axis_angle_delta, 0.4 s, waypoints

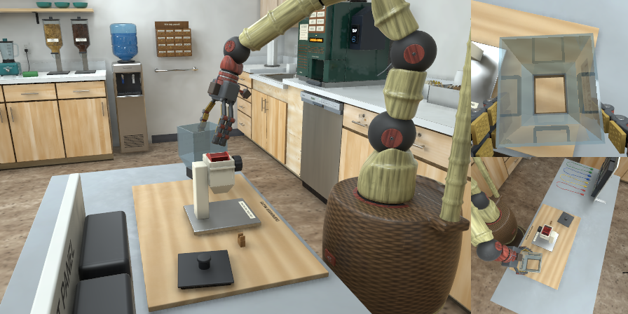R 515 -231 176, 36 12 -93, 32 -95 0, 105. Camera 744 945 496, -24 -92 -31, -97 26 -1

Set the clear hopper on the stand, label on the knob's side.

position: 0.7 5.2 6.5; rotation: 0.01 0.00 -1.00 25.5; gripper: 9.8
